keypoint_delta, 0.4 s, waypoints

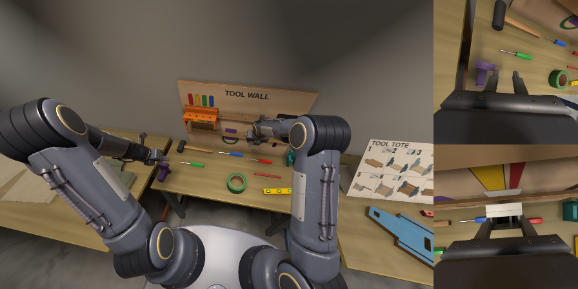R 219 628 565, 8 90 42, 98 0 -18, 57. L -277 626 436, 35 86 36, 94 -33 -10, 31. Base. Camera 1548, 0 76 65, 100 0 0

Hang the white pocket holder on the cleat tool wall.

R499500501511499498491499501 L491536488434541464431507479 B500500500
